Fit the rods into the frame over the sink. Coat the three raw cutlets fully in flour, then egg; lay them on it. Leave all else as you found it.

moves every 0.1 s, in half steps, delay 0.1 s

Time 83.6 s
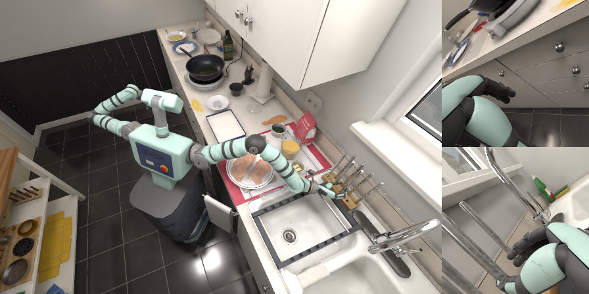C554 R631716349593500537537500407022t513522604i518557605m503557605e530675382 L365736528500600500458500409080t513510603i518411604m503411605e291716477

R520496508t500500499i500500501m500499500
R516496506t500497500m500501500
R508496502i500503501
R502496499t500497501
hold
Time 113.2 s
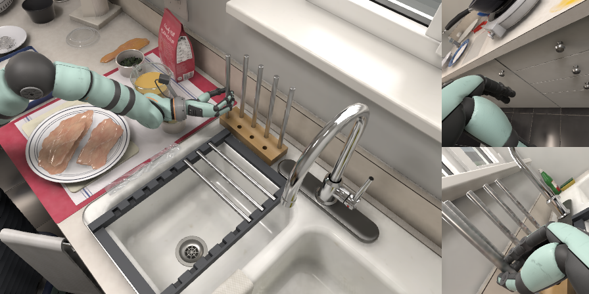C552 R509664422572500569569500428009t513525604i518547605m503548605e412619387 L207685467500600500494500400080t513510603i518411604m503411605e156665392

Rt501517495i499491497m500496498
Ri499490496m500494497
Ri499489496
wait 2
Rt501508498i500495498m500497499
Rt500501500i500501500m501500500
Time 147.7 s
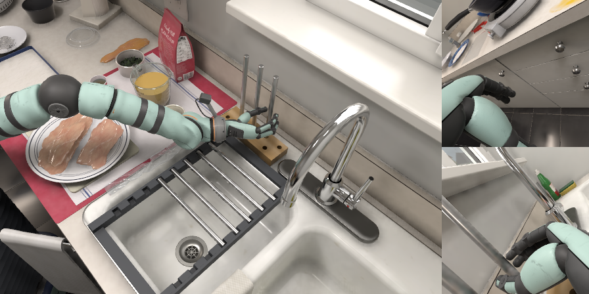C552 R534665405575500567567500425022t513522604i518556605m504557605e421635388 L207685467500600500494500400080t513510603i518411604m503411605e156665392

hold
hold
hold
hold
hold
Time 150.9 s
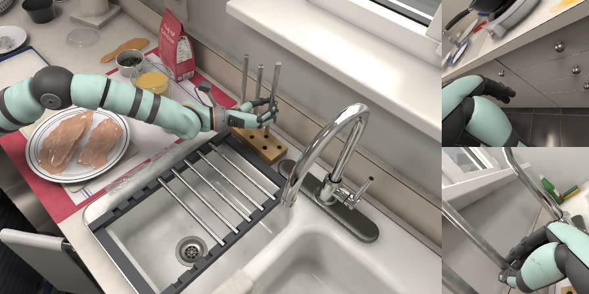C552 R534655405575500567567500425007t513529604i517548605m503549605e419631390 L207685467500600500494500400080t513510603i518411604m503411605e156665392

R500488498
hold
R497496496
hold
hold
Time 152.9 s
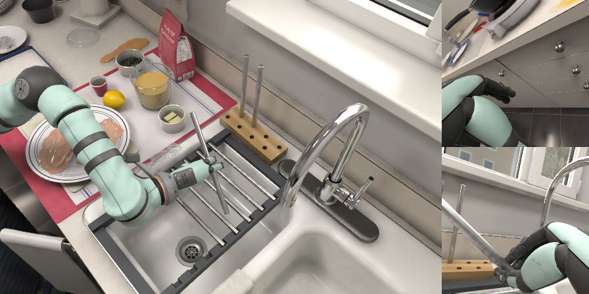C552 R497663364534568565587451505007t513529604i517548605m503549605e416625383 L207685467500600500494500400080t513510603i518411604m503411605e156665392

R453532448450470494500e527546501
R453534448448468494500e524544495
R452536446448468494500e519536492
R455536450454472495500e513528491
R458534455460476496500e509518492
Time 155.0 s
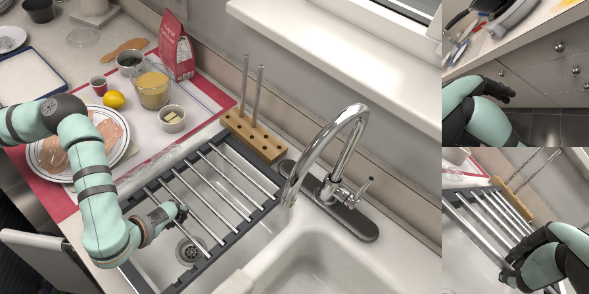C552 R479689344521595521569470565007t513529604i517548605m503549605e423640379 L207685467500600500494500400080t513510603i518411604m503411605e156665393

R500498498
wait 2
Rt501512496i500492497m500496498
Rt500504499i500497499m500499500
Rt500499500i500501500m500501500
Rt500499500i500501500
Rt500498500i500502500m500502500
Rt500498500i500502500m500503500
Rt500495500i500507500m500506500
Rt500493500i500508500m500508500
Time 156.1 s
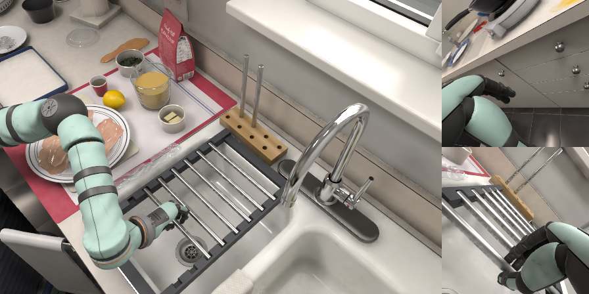C552 R479690344521595521569470565012t512526605i518551606m503551605e423640379 L207685467500600500494500400080t513510603i518411604m503411605e156665393

Rt500495500m500506500
hold
hold
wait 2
R498496498
R497492496
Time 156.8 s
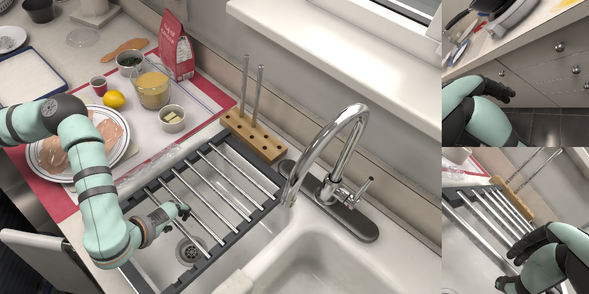C552 R479689344521595521569470565026t512520605i518558606m503559605e423640379 L207685467500600500494500400080t513510603i518411604m503411605e156665393

R494482493
R494468493502502500500
R498454500511506502500
R505448513521512502500
R519460531533520503500
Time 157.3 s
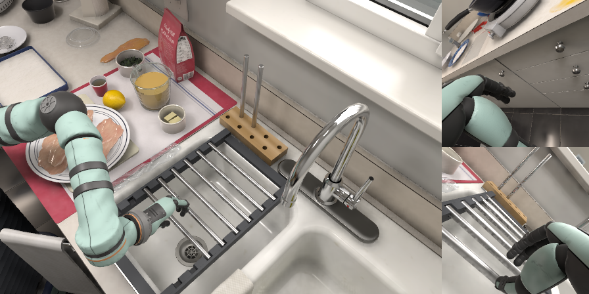C552 R478682345521594525572467561026t512520605i518559606m503559605e423639380 L207685467500600500494500400080t513510603i518411604m503411605e156665393

R528476545544526505500
R531484551548530504500
R533484552548530504500
R533484552548528504500
R531484553546528505500
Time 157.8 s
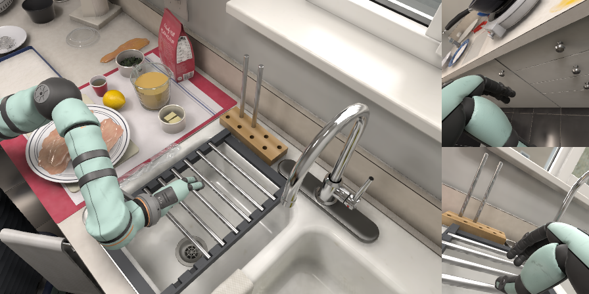C552 R487675359528578556585452523026t512520605i518559606m503559605e421633385 L207685467500600500494500400080t513510603i518411604m503411605e156665393

R531486553546528505500
R532486555548528504500
R531486553546530507500
R530486555546528507500
R530486555546528505500
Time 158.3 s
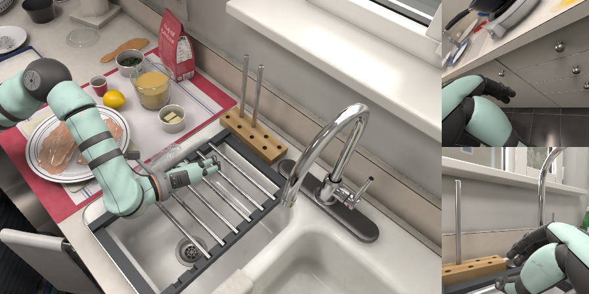C552 R497671375544549575587457477026t512520605i518559606m503559605e416626391 L207685467500600500494500400080t513510603i518411604m503411605e156665393

R532486555546530505500
R530484557546528505500
R530484557546528505500
R530486557546528505500
R530486557544528505500
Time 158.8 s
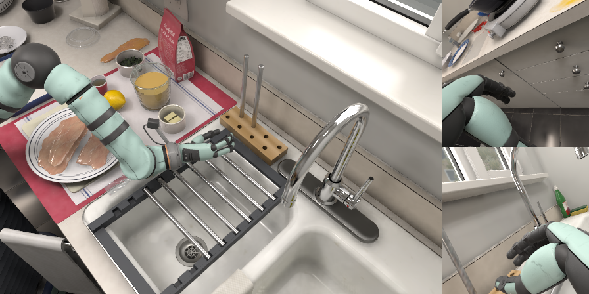C552 R507667392563517575577480440026t512520605i518559606m503559605e411620395 L207685467500600500494500400080t513510603i518411604m503411605e156665392

R534488554536522505500
R537490550527516505500
R537494539515510503500
R530496528
R517496515502500500500
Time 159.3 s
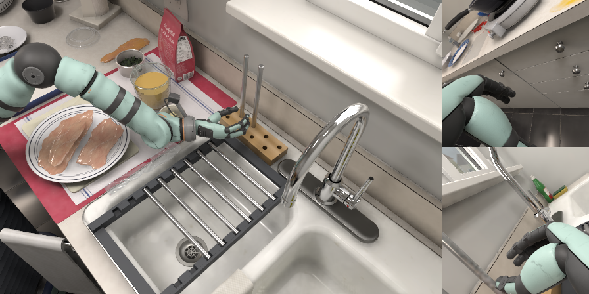C552 R517665405575501566566500425026t512520605i518559606m503559605e412621396 L207685467500600500494500400080t513510603i518411604m503411605e156665392

R507496505
hold
hold
R510496510
R523496522500500498500
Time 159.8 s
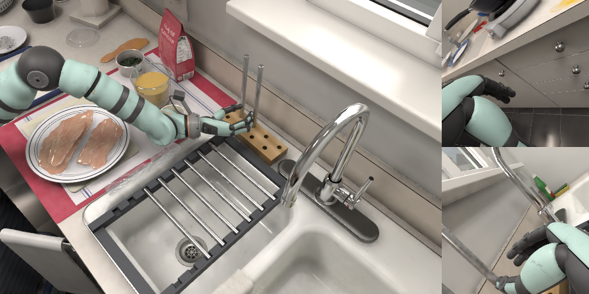C552 R519665407575500566566500425026t512520605i518559606m503559605e413623396 L206685467500600500494500400080t513510603i518411604m503411605e156665392

R524496519
R520496516
R515496515
R513496512
R507496505
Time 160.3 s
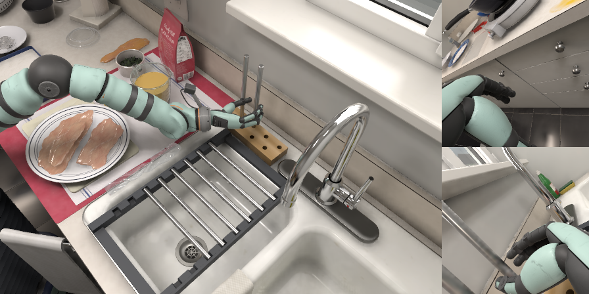C552 R525665413575500566566500425026t512520605i518559606m503559605e416628395 L207685467500600500494500400080t513510603i518411604m503411605e156665392

R502496500
hold
hold
Rt500504500i500496500m500497500
Rt500507500i500493500m500494500
R497496496
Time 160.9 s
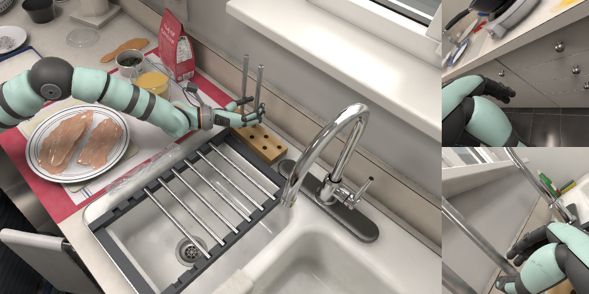C552 R526664414575500566566500425023t512522605i518557606m503557606e417629395 L207685467500600500494500400080t513510603i518411604m503411605e156665392

Rt500506500i500493500m500494500
Rt500505500i500493500m500494500
Rt500505500i500493500m500494500
Rt500500499i500498499m500494499
Rt501505498i500495498m500498499
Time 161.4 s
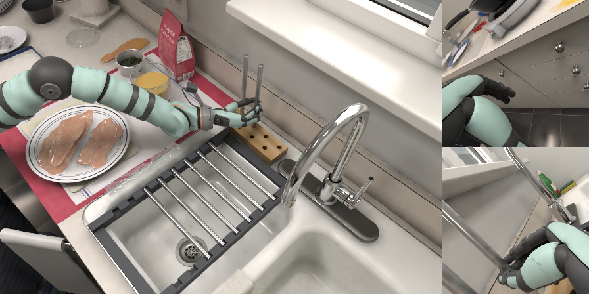C552 R526664414575500566566500425009t512527605i518549607m503549606e417629395 L207685467500600500494500400080t513510603i518411604m503411605e156665392

Rt501512496i499492497m501498498
Rt502519494i499489496m501497498
Rt502520494i499489496m501496498
Rt502518494m500495498
Ri499488495
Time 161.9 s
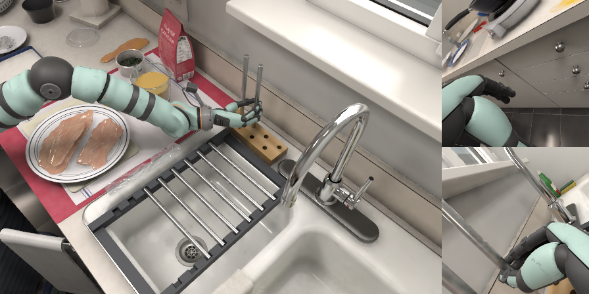C552 R526664414575500566566500425007t513529605i518548606m504549605e417629395 L207685467500600500494500400080t513510603i518411604m503411605e156665392

hold
hold
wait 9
R498482498
R498466498
R498458498
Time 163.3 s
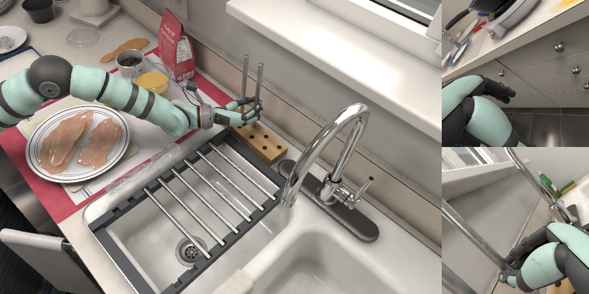C552 R526662414575500566566500425007t512529605i517548606m503549605e416628395 L207685467500600500494500400080t513510603i518411604m503411605e156665392

R498458498
R497462496
R499468496
R500480498
R498490498
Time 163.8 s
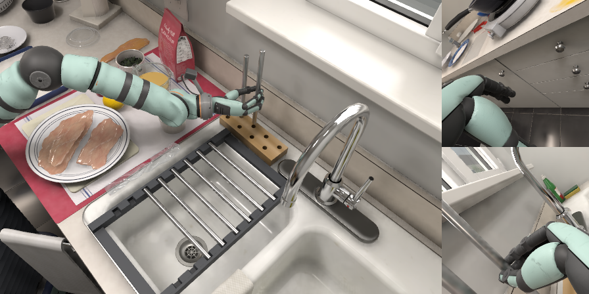C552 R526653413575500567567500425007t512529605i517548606m503549605e413624397 L207685467500600500494500400080t513510603i518411604m503411605e156665392

R498494498
hold
hold
R482494471
R466494446498498500500
R456492434492494500500
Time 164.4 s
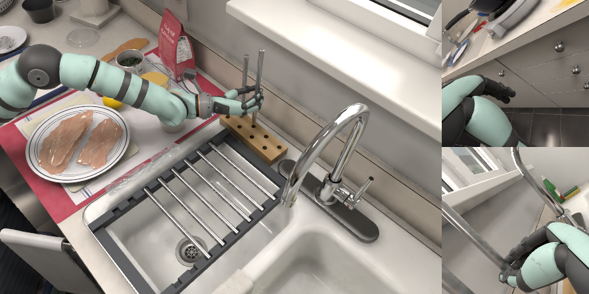C552 R525653411575500566566500425007t512529605i517548606m503549605e412622397 L207685467500600500494500400080t513510603i518411604m503411605e156665392

R452496426483490497500
R455502428471482496500
R455506432458474496500
R456510434454472497500
R456510434453470497500
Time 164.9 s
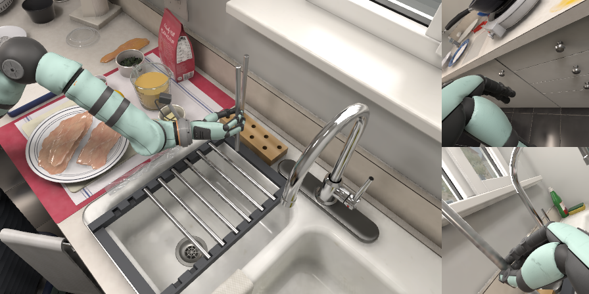C552 R512654393565514575576483437007t512529605i517548606m503549605e408615393 L207685467500600500494500400080t513510603i518411604m503411605e156665392

R456508434453470497500
R456510434453470497500
R456510435454470497500
R456512435453468497500
R456516435453468497500
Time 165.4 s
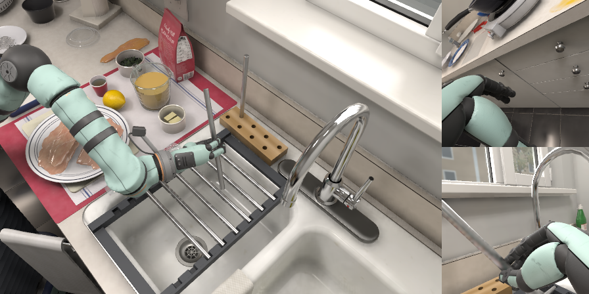C552 R499659376544548576588461473007t512529605i517548606m503549605e410617388 L207685467500600500494500400080t513510603i518411604m503411605e156665392

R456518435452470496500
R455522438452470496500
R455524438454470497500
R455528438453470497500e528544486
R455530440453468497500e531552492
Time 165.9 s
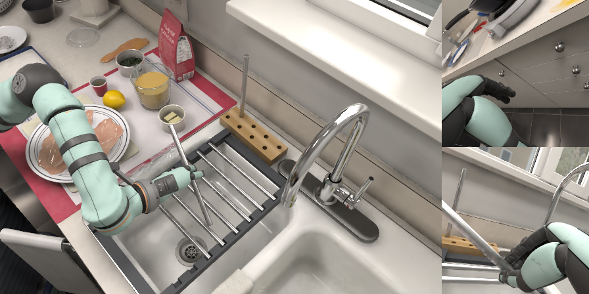C552 R486666358527577557588456518007t512529605i517548606m503549605e416624383 L207685467500600500494500400080t513510603i518411604m503411605e156665392

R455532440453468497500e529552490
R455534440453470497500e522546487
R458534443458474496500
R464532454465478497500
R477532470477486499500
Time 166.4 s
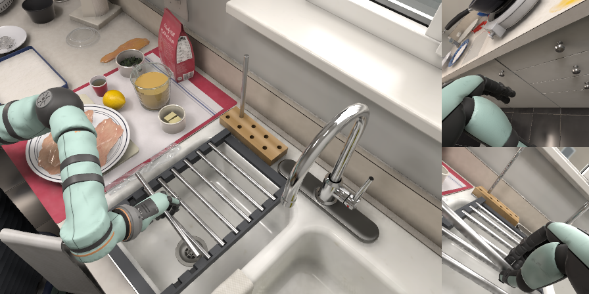C552 R474676341517595525576471558007t512529605i517548606m503549605e422637380 L207685467500600500494500400080t513510603i518411604m503411605e156665393

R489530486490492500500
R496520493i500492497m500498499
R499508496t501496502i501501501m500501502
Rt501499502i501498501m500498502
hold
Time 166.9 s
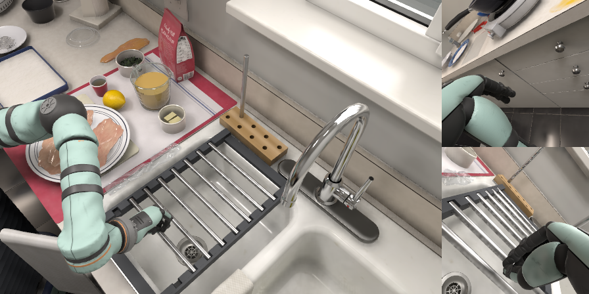C552 R471683337516598515572478566000t512536603i518544605m504544604e423639379 L207685467500600500494500400080t513510603i518411604m503411605e156665393

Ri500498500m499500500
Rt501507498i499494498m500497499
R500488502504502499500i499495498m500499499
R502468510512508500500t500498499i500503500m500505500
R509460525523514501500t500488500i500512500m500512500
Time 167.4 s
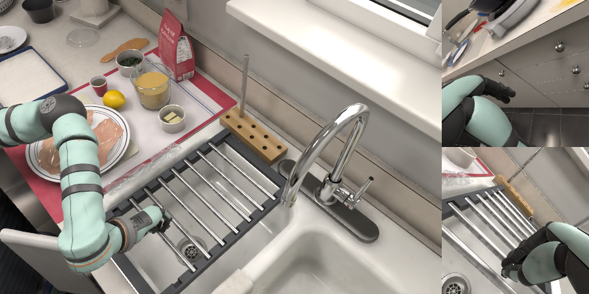C552 R471682338516597516572477565000t512536604i518543606m503542605e423639379 L207685467500600500494500400080t513510603i518411604m503411605e156665393

R522472547535522503500t500485500i501515500m500515500
R529482563546528503500i500513500
R530484567550530504500
R530486567550530504500
R530488567547530503500
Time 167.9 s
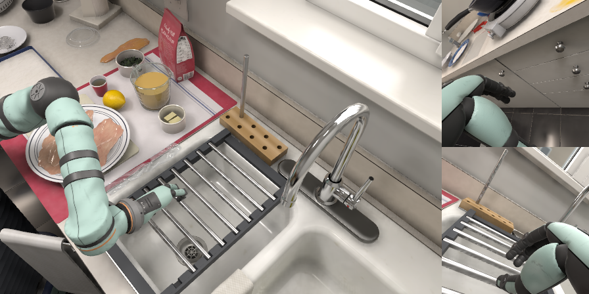C552 R477675352521587545584461537023t512522604i518557606m503558605e419631384 L207685467500600500494500400080t513510603i518411604m503411605e156665393

R530486567547530503500
R530486567548530504500
R531486569548530504500
R531488569547532503500
R529488570547532503500
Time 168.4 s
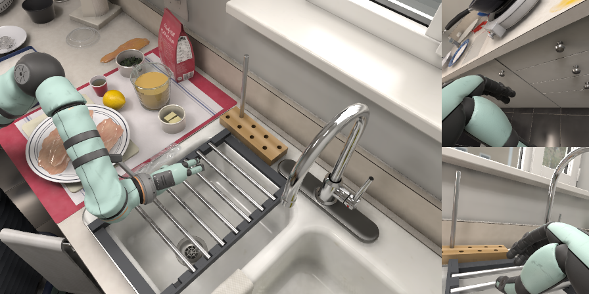C552 R487671373536560571590457491025t512521604i518558606m503558605e413622391 L207685467500600500494500400080t513510603i518411604m503411605e156665393

R529488570548530504500
R529488570547530503500
R531486571547530503500e481486518
R531488571548530504500
R529488574547530503500
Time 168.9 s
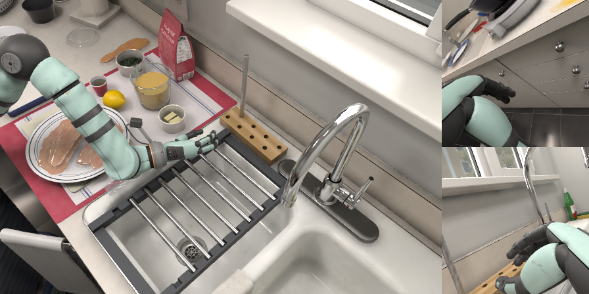C552 R497668393558526578581474448025t512520604i518558606m503558605e407615396 L206685467500600500494500400080t513510603i518411604m503411605e156665393

R531488571544528503500
R534490565533522503500
R535492552523514501500
R534494538
R528496525504502499500
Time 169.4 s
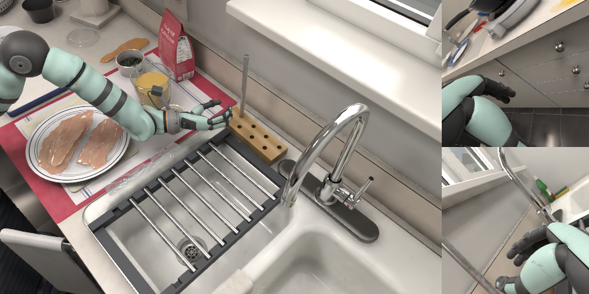C552 R507665412574501567567499426025t512520604i518558606m503558605e407617399 L206685467500600500494500400080t513510603i518411604m503411605e156665393

R515496511
R502496502500500500500
hold
hold
hold
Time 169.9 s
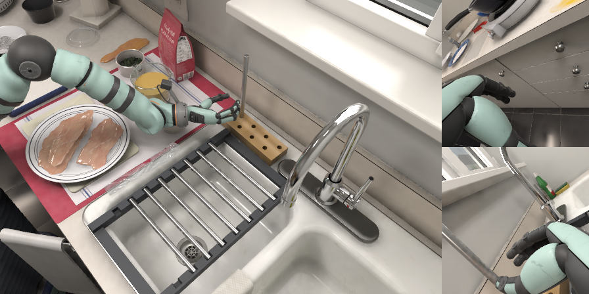C552 R511665416575500566566500425025t512520604i518558606m503558605e409619399 L207685467500600500494500400080t513510603i518411604m503411605e156665393

hold
R514498509
R527496521
R527498521
R522498518
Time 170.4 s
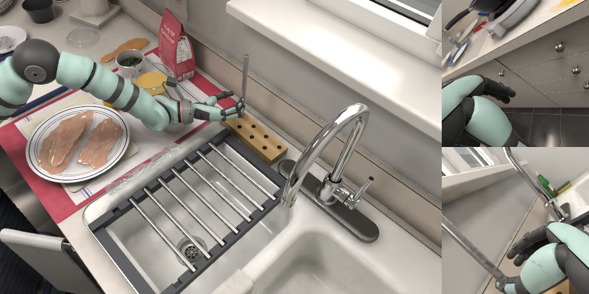C552 R515665419575500566566500425025t512520604i518558606m503558605e410621399 L206685467500600500494500400080t513510603i518411604m503411605e156665393

R517496513
R515494511
hold
hold
R498496498
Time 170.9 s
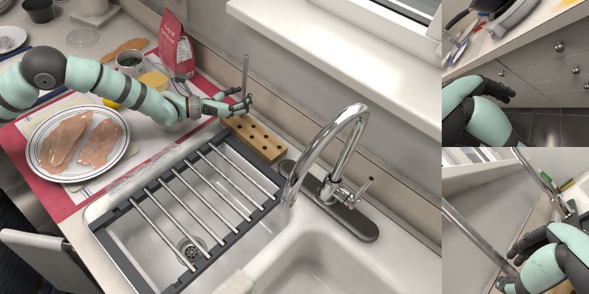C552 R519665423575500566566500425025t512520604i518558606m503558605e413625398 L207685467500600500494500400080t513510603i518411604m503411605e156665393

hold
Rt500502500i500496500m500498500
Rt500505500i500494500m500496500
hold
Rt500504500i500494499m500496500
Rt500503500i500494499m500496500
Rt500503500i500495500m500496500
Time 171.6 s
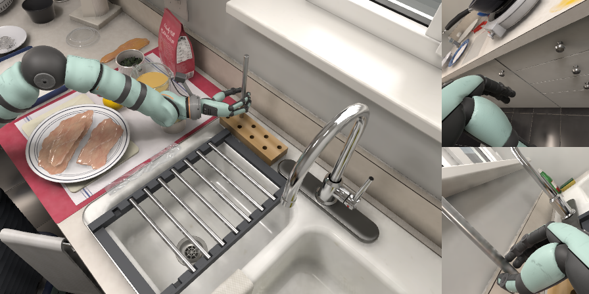C552 R519665423575500566566500425016t512525604i518552605m503554605e413625398 L207685467500600500494500400080t513510603i518411604m503411605e156665393

Rt500504500i500496500m500496500
Rt500499500i500501500m500496500
Rm500496500
Rm500495500
Rt500502500i500499500m500501500
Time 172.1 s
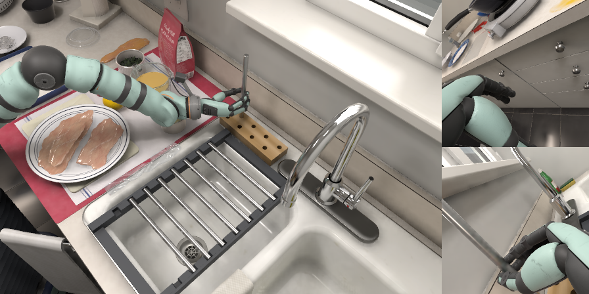C552 R519665423575500566566500425011t512526605i518549605m503549605e413625398 L207685467500600500494500400080t513510603i518411604m503411605e156665393

Rt501509498i499495499m500500499
Rt502516495i499491497m500498498
Rt502517494i499490496m500495497
Rt501515495m500494497
Ri500490496
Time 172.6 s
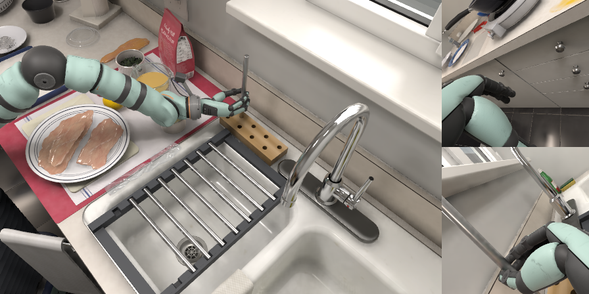C552 R519665423575500566566500425007t513529604i517548605m503549605e413625398 L207685467500600500494500400080t513510603i518411604m503411605e156665393

hold
hold
Rm501495498
hold
hold
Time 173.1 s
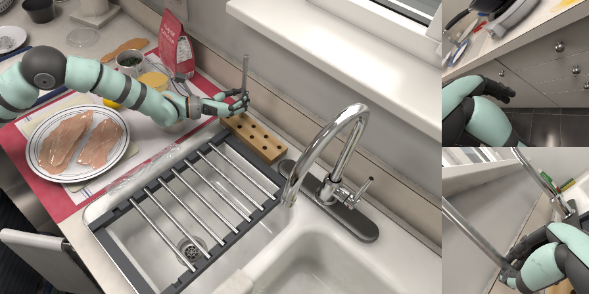C552 R519665423575500566566500425007t513528604i518548605m503548605e413625398 L207685467500600500494500400080t513510603i518411604m503411605e156665393

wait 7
Rt501507498i499495498m500497499
Rt501500500i500499500m500499500
Rt500499500i500501500m500501500
Rt500499500i500502500m500502500
Rt500499500i500503500m500503500
Rt500498500i500503500m500503500
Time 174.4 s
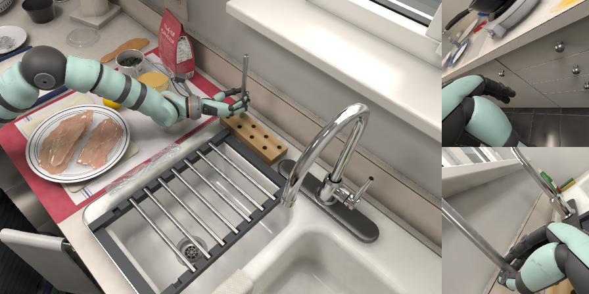C552 R519665423575500566566500425011t513526604i518549605m504550605e413625398 L207685467500600500494500400080t513510603i518411604m503411605e156665393

Rt500497500i500503500m500503500
Rt500498500i500504500m500504500
hold
Rt500499500
hold
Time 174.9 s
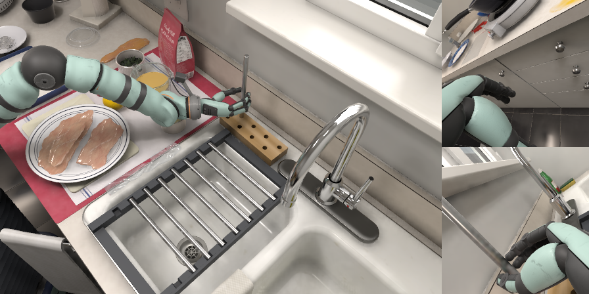C552 R519665423575500566566500425018t513524604i518554605m503555605e413625398 L207685467500600500494500400080t513510603i518411604m503411605e156665393

Ri499501500
hold
hold
hold
R497496496
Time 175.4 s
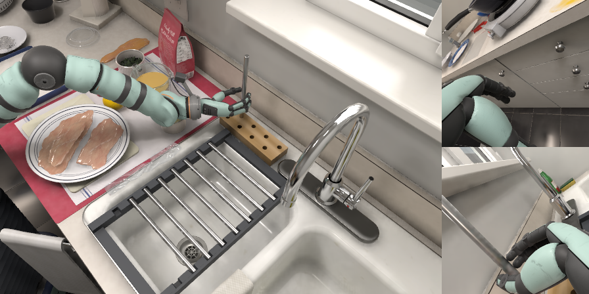C552 R519665423575500566566500425019t513523604i517555605m503555605e413625398 L207685467500600500494500400080t513510603i518411604m503411605e156665393

hold
R497496496
hold
hold
Rt500503500i500498500m500498500
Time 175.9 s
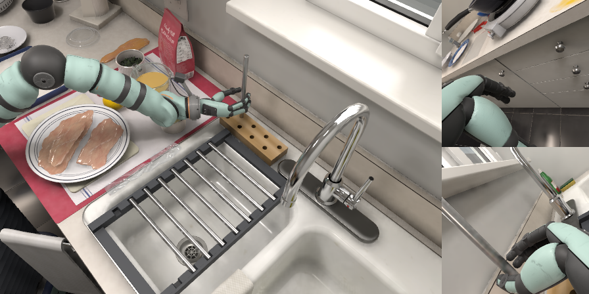C552 R518665422575500566566500425019t513523604i517555605m503555605e413624398 L207685467500600500494500400080t513510603i518411604m503411605e156665393

Rt500505500i500496500m500496500
Rm500496500
Rt500504500i500496500m500495500
Rt500504500i500496500m500495500
Rt500504500i500496500m500495500
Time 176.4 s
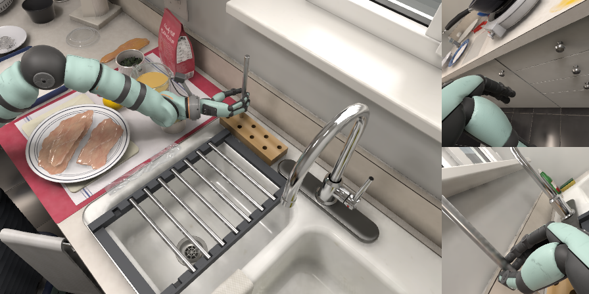C552 R518665422575500566566500425011t513528604i517551605m503551605e413624398 L207685467500600500494500400080t513510603i518411604m503411605e156665393

Rt500499500i500495500m500501500
Rt500504499i500499499m500499499
Rt501511496i500496498m500497498
Rt502518494i500493497m500494498
Rt502517494i500491497m500494498
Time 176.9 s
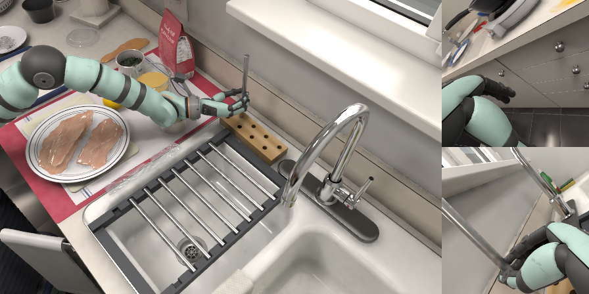C552 R518665422575500566566500425008t513529604i518549605m503550605e413624398 L207685467500600500494500400080t513510603i518411604m503411605e156665393

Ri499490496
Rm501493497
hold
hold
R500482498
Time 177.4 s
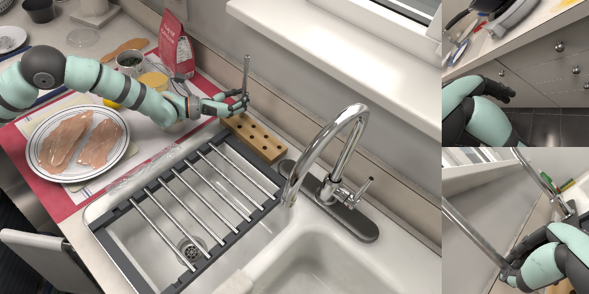C552 R518665422575500566566500425007t513530604i517549605m504549605e413624398 L207685467500600500494500400080t513510603i518411604m503411605e156665393

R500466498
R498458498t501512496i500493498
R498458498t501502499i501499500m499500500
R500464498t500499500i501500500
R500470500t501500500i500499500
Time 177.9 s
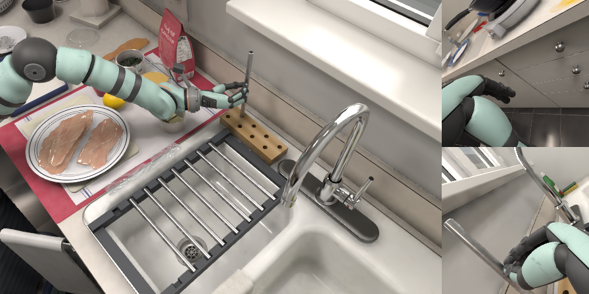C552 R518656422575500567567500425000t513537602i517545604m504545603e410621400 L206685467500600500494500400080t513510603i518411604m503411605e156665393

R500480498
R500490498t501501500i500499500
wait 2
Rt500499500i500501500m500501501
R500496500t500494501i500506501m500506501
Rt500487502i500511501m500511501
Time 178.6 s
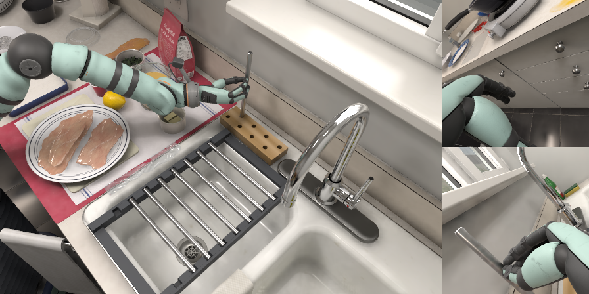C552 R518653422575500566566500425000t513535603i518546604m503546604e408619400 L206685467500600500494500400080t513510603i518411604m503411605e156665393

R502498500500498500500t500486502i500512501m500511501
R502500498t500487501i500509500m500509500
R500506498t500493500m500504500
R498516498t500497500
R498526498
